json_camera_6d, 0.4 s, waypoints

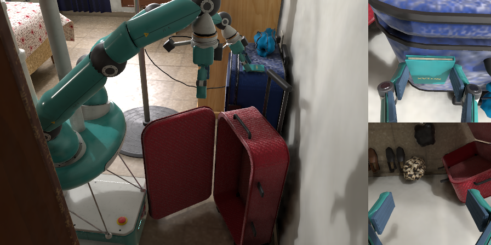R 53 -96 920, 1 81 58, 14 -58 80, 96. L 288 -259 1496, 54 73 43, 15 -58 80, 59. Camera 1420, -1 -81 -58
{"right": {"position": [0.053, -0.096, 0.920], "rotation": [-0.990, -0.073, 0.117, 0.138, -0.580, 0.803], "gripper": 0.096}, "left": {"position": [0.288, -0.259, 1.496], "rotation": [-0.831, 0.364, 0.420, 0.150, -0.581, 0.800], "gripper": 0.059}}

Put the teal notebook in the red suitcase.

{"right": {"position": [0.048, -0.098, 0.931], "rotation": [-0.996, 0.071, 0.049, -0.008, -0.639, 0.769], "gripper": 0.096}, "left": {"position": [0.270, -0.287, 1.463], "rotation": [-0.826, 0.345, 0.446, 0.187, -0.578, 0.794], "gripper": 0.046}}
